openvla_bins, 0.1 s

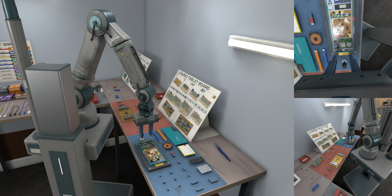R -5 178 986, -1 88 47, -93 16 -33, 36. Base. Camera 636, 0 -91 -41

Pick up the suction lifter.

123 123 138 125 129 127 83 128 128 128
